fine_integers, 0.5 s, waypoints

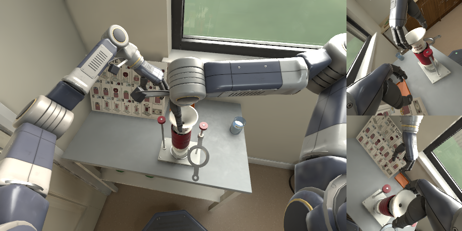R 421 -51 281, -11 -7 -99, 99 0 -11, 80, tips 15 -4 125, 22 90 125, 4 93 125, -13 95 122, -28 90 109. L 570 29 243, 0 0 -100, 26 97 0, 44, tips 15 -18 124, 24 -77 125, 6 -76 125, -10 -40 66, -21 -39 59. Base. Head -5 52. Camera 110 -7 683, 62 -6 -79, -9 -100 0
42098,-5133,28069,-21977,-21975,1981,8033,1504,-391,12484,2153,9008,12510,408,9276,12539,-1305,9479,12178,-2791,8985,10903,57004,2866,24272,-4093,-31140,0,4387,1504,-1763,12438,2395,-7656,12519,618,-7644,12510,-1004,-3988,6607,-2129,-3889,5934,0,0,0,-890,9004

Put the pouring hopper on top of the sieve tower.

42154,-5157,28327,-21976,-21973,1973,8850,1514,-870,12390,2136,9485,12497,407,9764,12542,-1308,9982,12179,-2787,9431,10753,57018,2836,24271,-4092,-31137,-8,4362,1448,-1760,12444,2384,-7713,12514,621,-7652,12517,-1011,-3978,6607,-2153,-3960,5866,-17,-8,-1,-887,9005
